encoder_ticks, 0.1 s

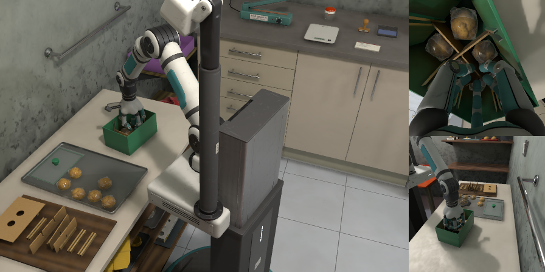R joints 18 42 96 0 42 68, 595 -176 65, 0 0 -100, 6 -100 0, 25, tips 0 -20 146, 21 -6 147, 12 17 146, -12 17 146, -20 -7 146. Torso joints 648. Base. Camera -548 920 1223, 45 -65 -62, -82 -57 0
2256,2522,3145,2047,2523,2824,25,0,-20,146,21,-6,147,12,17,146,-12,17,146,-20,-7,146,648,0,0,2048

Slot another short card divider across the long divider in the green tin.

2257,2525,3145,2049,2522,2821,31,0,-23,147,21,-7,147,14,20,148,-13,19,148,-20,-7,147,648,0,0,2048
